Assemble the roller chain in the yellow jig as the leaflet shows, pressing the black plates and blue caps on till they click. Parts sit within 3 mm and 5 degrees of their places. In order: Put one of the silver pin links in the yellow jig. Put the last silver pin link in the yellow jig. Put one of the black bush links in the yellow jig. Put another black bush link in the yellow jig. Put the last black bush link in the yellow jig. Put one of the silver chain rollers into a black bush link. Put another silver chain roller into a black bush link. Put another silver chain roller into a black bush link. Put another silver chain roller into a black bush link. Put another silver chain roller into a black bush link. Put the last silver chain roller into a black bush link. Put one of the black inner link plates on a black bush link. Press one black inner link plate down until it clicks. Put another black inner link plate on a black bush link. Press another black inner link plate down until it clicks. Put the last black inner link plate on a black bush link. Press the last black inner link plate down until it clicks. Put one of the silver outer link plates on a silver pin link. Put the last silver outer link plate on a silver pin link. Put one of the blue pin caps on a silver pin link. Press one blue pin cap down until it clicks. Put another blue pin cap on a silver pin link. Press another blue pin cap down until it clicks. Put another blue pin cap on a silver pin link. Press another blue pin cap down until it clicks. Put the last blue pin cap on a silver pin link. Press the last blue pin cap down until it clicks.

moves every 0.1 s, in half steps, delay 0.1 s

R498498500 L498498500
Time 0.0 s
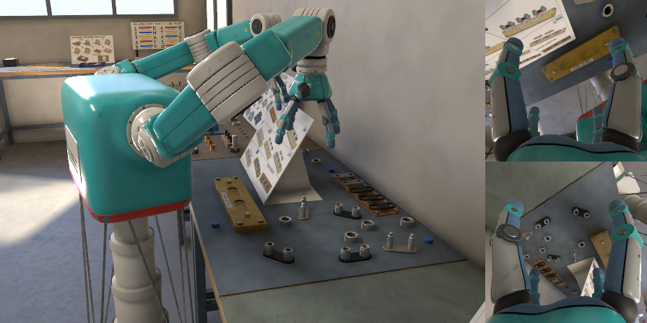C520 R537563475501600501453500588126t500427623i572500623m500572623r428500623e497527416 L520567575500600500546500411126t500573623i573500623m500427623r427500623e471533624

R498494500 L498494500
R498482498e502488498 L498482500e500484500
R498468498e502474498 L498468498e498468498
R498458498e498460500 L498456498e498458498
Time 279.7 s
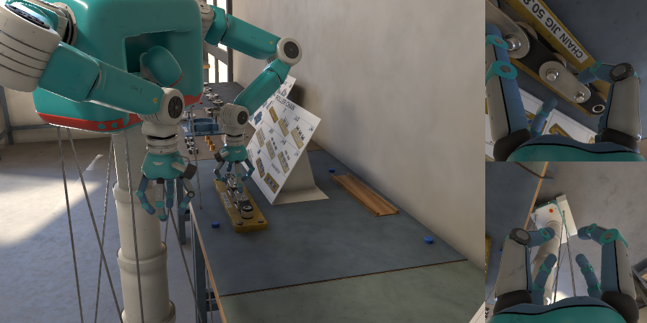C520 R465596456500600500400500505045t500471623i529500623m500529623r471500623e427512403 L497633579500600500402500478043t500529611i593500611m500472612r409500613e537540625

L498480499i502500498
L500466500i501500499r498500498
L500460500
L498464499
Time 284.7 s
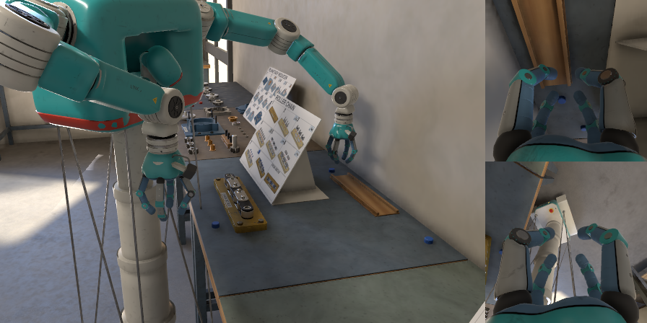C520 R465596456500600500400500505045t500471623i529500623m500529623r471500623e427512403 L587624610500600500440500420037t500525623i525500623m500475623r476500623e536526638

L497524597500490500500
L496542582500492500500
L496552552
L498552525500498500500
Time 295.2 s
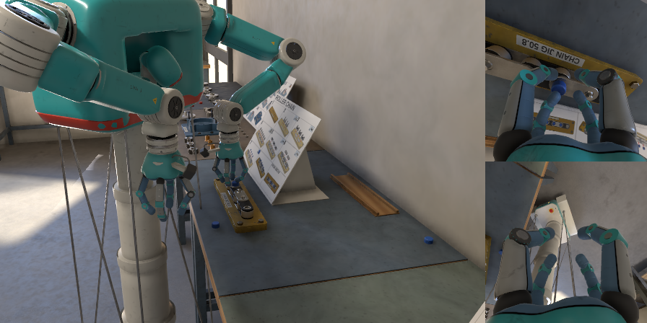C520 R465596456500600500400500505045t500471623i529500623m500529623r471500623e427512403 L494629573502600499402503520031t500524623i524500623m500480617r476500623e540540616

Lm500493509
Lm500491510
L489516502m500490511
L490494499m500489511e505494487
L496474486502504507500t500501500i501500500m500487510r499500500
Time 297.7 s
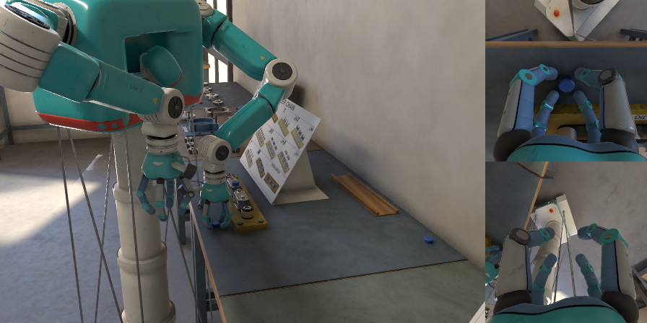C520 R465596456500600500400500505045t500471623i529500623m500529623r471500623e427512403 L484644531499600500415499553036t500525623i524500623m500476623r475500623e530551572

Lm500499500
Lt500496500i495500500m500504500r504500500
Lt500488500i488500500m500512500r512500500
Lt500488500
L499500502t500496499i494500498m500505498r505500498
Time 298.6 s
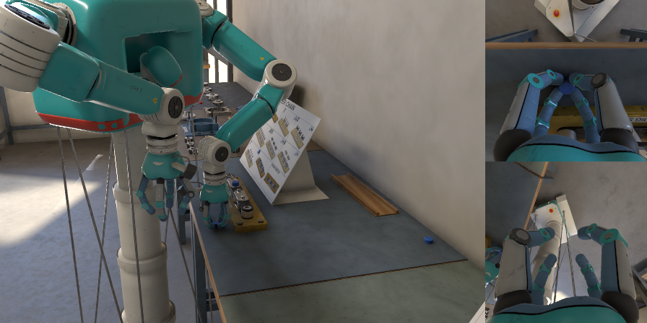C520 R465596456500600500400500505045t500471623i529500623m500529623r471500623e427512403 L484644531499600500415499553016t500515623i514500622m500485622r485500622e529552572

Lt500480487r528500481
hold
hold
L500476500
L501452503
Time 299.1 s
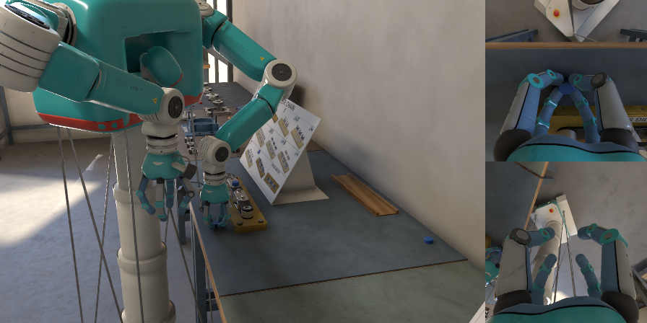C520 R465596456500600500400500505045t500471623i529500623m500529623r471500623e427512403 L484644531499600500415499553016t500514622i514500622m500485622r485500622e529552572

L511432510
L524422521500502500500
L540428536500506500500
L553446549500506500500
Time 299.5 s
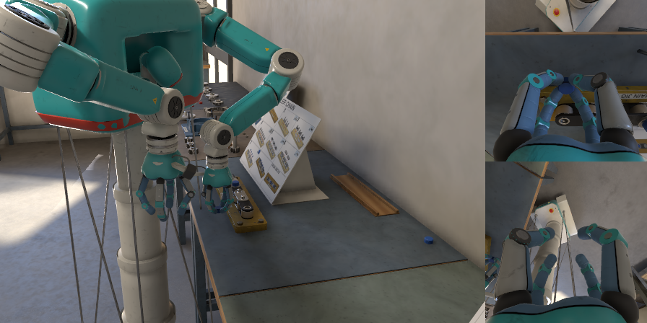C520 R465596456500600500400500505045t500471623i529500623m500529623r471500623e427512403 L487631533499600500416500554016t500514622i514500622m500485622r485500622e535543574

L561470556500506500500
L563492556500508500500
L548510543500508500500
L530520528
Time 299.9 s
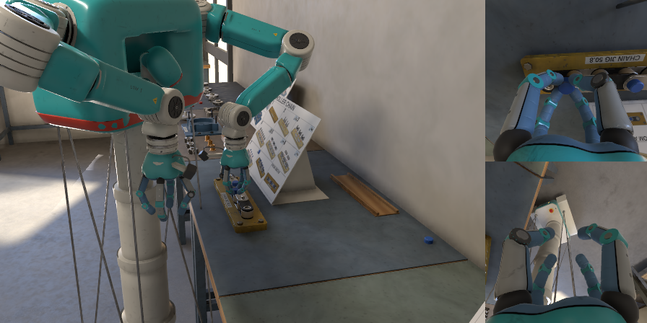C520 R465596456500600500400500505045t500471623i529500623m500529623r471500623e427512403 L500624544499600499419500558016t500514622i514500622m500485622r485500622e543532587

L514514514
hold
L499498502
hold
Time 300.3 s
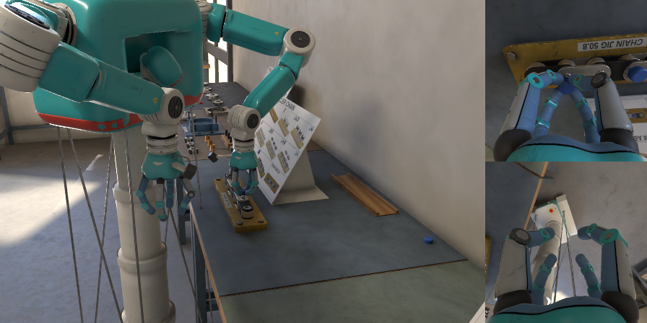C520 R465596456500600500400500505045t500471623i529500623m500529623r471500623e427512403 L504627548499600500420500560016t500514622i514500622m500485622r485500622e544532592

Lt500483490i475500484m500525484r524500485
L496502501t500487493i480500488m500520489r519500490
L494504500t500490495i484500492m499516492r515500493
L496506501t500492496i487500494m499513494r512500495
L498508499t500493497i489500495m499511495r511500495
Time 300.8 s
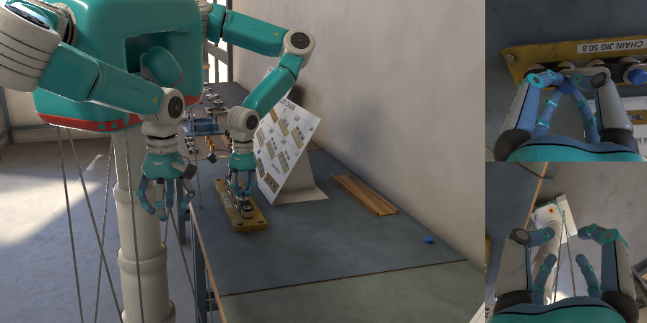C520 R465596456500600500400500505045t500471623i529500623m500529623r471500623e427512403 L503628548499600500420500560017t500515622i514500622m500485622r484500622e544532591

L500510500t500494497i491500496m499510496r509500496
L497508501i492500496m499509496r508500496
L497504501t500495498m499508497r507500497
Li493500497m499508497
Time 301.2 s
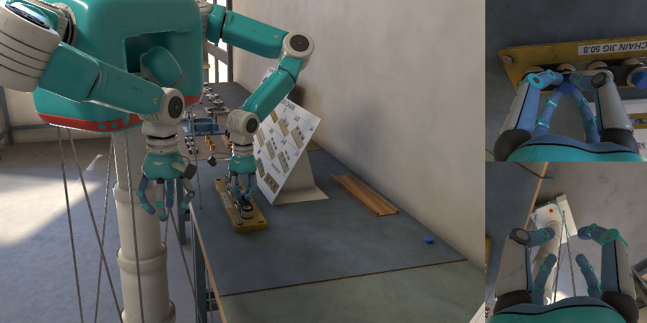C520 R465596456500600500400500505045t500471623i529500623m500529623r471500623e427512403 L503630548499600500420500560017t500515623i515500623m500484623r484500623e543534591

Lt500496498i494500497m499507497r507500497
Lm499507497r506500498
Lt500497498i496500498m499505497r505500498
Lt500499499i498500499m500502499r502500499
Lt500501500i501500500m500499500r499500500
Lt500502500i502500500m500498500r498500500
Lt500503500i503500500m500497500r497500500
Lt500504500i504500500m500496500r496500500
Lt500506500i506500500m500494500r494500500
Li506500500r496500500
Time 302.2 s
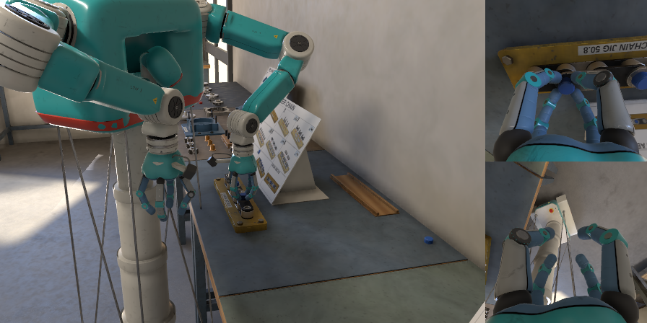C520 R465596456500600500400500505045t500471623i529500623m500529623r471500623e427512403 L503630548499600500420500560024t500519623i518500623m500481623r481500623e543534591

hold
hold
L498496499
L498486499e503486492
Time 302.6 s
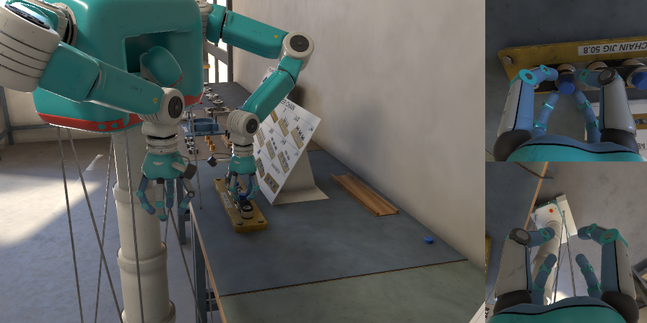C520 R465596456500600500400500505045t500471623i529500623m500529623r471500623e427512403 L503630548499600500420500560034t500523623i524500623m500476623r477500623e543534591

L497476501e504482495
L494478504
L490482509501500498500
L485488514
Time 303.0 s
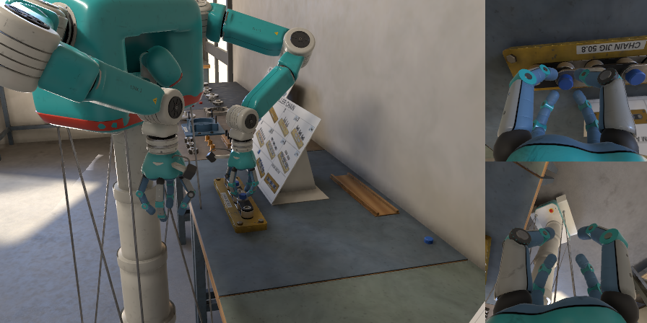C520 R465596456500600500400500505045t500471623i529500623m500529623r471500623e427512403 L503627548499600500420500560034t500523623i524500623m500476623r477500623e544532591

L482496515
L485502512
L493504508
L496508505
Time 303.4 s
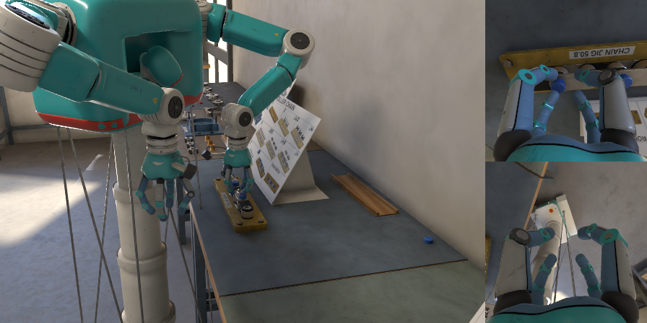C520 R465596456500600500400500505045t500471623i529500623m500529623r471500623e427512403 L500626551500600500420500560034t500523623i524500623m500476623r477500623e543532592

L497512501
L497514501
L495518502m500498502
L494522504
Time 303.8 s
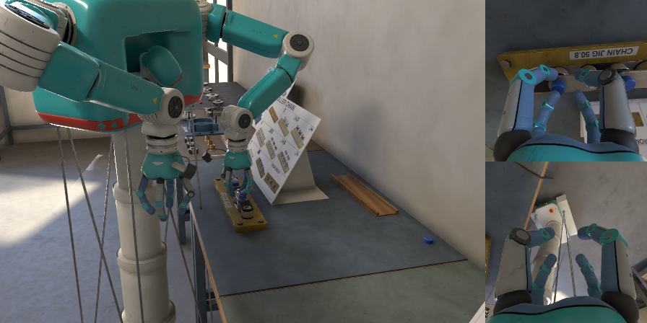C520 R465596456500600500400500505045t500471623i529500623m500529623r471500623e427512403 L500628551501600499420501560031t500523623i524500623m500479620r477500623e543534592

L492524506m500496505
L492522506m500494506
L489520507m500492508
Lm500491509
Lm500489509
L488518509m500487510
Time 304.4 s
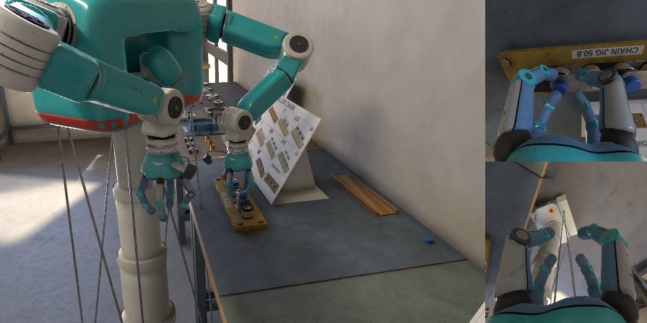C520 R465596456500600500400500505045t500471623i529500623m500529623r471500623e427512403 L501629550503600498420503560029t500523623i524500623m500482618r477500623e543535592

L488502509m500486510
L488484509m500484510
L494474504
L498466499
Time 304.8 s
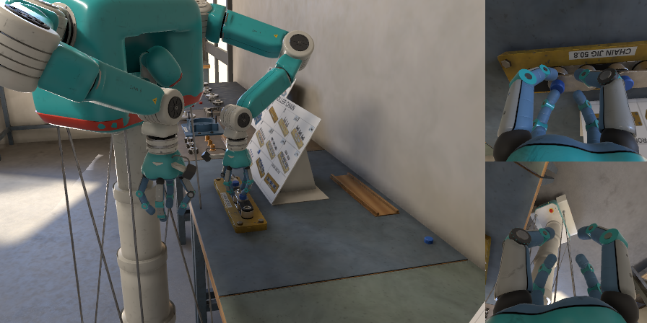C520 R465596456500600500400500505045t500471623i529500623m500529623r471500623e427512403 L499627551501600499420501560035t500524623i524500623m500475625r477500623e543533592

L498474499m500504497
Lm500509495
hold
hold
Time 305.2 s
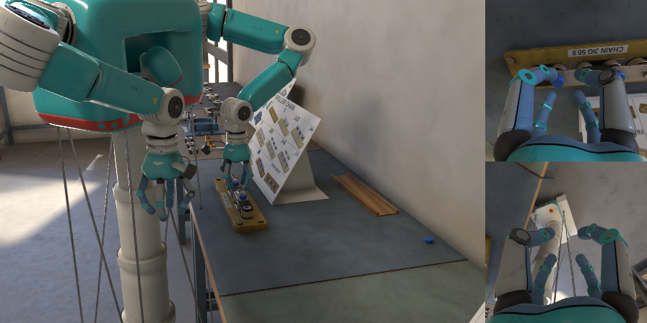C520 R465596456500600500400500505045t500471623i529500623m500529623r471500623e427512403 L499622551500600500420500560039t500524623i524500623m500472626r477500623e544530592

L500498500 B500500499
B500500489
B499500472
R496498501 B499500457
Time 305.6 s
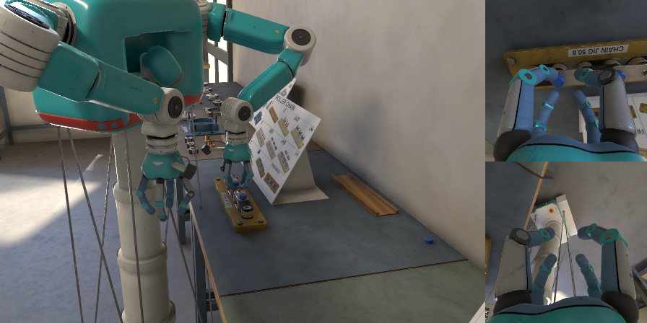C520 R464596456500600500400500506045t500471623i529500623m500529623r471500623e426512403 L500622550500600500420500561034t500524623i524500623m500476624r477500623e545530591

B499498452
L499498498 B499496458
B500495471
hold
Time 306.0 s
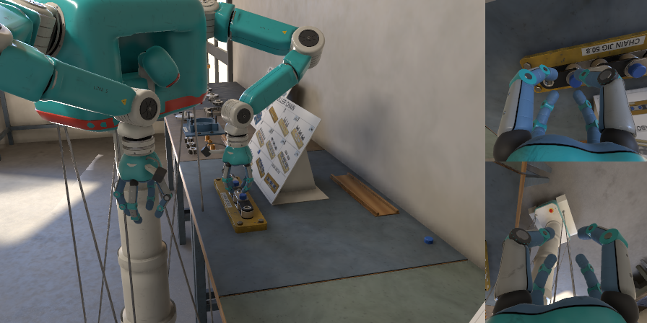C520 R453596454500600500402500519045t500471623i529500623m500529623r471500623e409512405 L500622543500600500429500570034t500524623i524500623m500476624r477500623e550530578

R502498502 L501498504
hold
R498496502
L498498500
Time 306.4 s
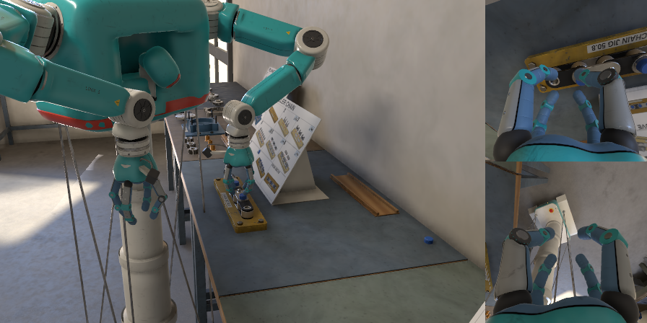C520 R452596453500600500402500521045t500471623i529500623m500529623r471500623e406512406 L501622541500600500430500572034t500524623i524500623m500476624r477500623e551530575

hold
hold
hold
L517478505500490500500t500501500i501500500r498500500 B500500500
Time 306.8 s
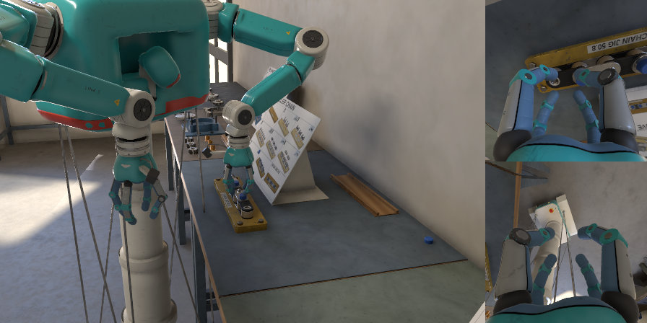C520 R452596453500600500402500521045t500471623i529500623m500529623r471500623e406512406 L501622541500600500430500572034t500524623i524500623m500476624r477500623e551530575

L541458510500480500500
L561442513500472500500
L570430515500468500500
L572422516500464500500
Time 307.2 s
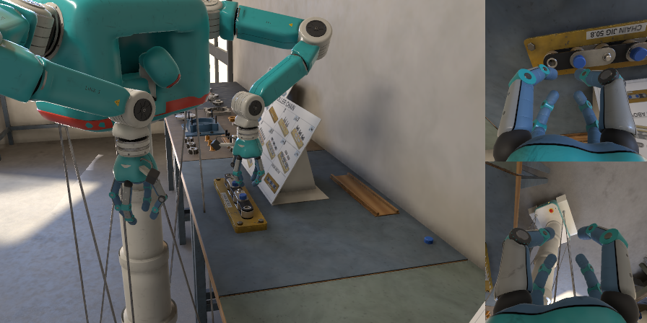C520 R452596453500600500402500521045t500471623i529500623m500529623r471500623e406512406 L509615543500600500421500562035t500524623i525500623m500476624r475500623e555522582

L574424516500464500500
L574424516500464500500
L574424516500464500500
L576424516500464498500
